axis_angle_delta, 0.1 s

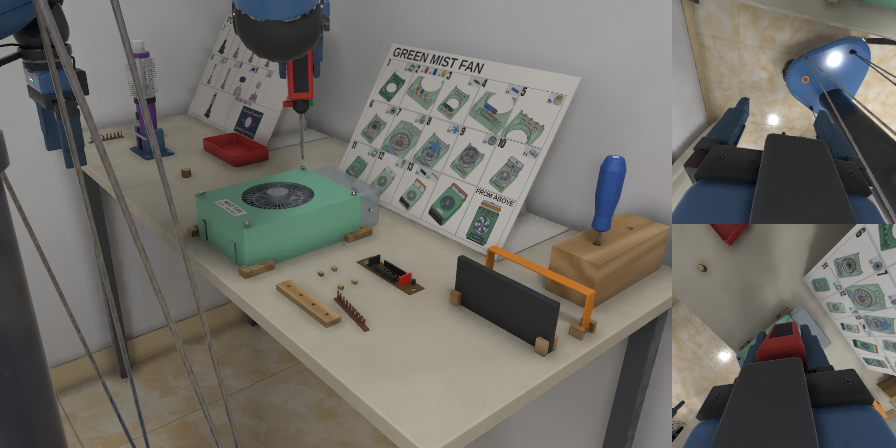R 563 -28 254, 23 12 -97, 48 -88 0, 46. L 274 229 167, 0 0 -100, -52 -85 0, 94. Base. Camera -393 -468 451, 84 33 -42, 36 -93 0

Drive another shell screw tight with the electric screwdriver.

right position: 0.0 0.0 0.1; gripper: 2.8
left position: 0.0 0.0 0.0
base: 0.0 0.0 0.0
